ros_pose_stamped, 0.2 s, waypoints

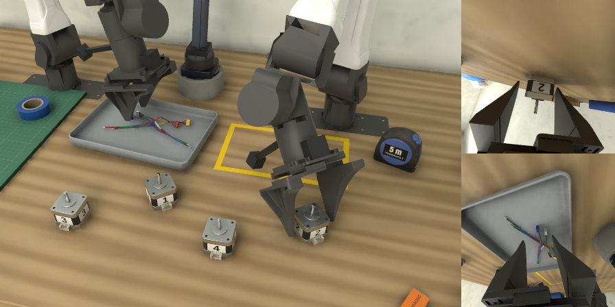R 156 -89 35, 7 25 -96, -98 20 -2, 50. L 357 268 20, 59 44 -68, -61 80 -1, 68. Camera 797 250 509, -75 -17 -64, -22 97 0
right_pose: {position: {x: 0.1561, y: -0.0895, z: 0.0350}, orientation: {x: -0.627, y: 0.768, z: 0.077, w: 0.108}}
right_gripper: {position: 0.0505}
left_pose: {position: {x: 0.3570, y: 0.2683, z: 0.0205}, orientation: {x: -0.295, y: 0.867, z: 0.122, w: 0.381}}
left_gripper: {position: 0.0677}

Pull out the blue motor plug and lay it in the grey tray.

right_pose: {position: {x: 0.1561, y: -0.0896, z: 0.0350}, orientation: {x: -0.627, y: 0.768, z: 0.077, w: 0.108}}
right_gripper: {position: 0.0504}
left_pose: {position: {x: 0.3570, y: 0.2683, z: 0.0205}, orientation: {x: -0.296, y: 0.867, z: 0.123, w: 0.382}}
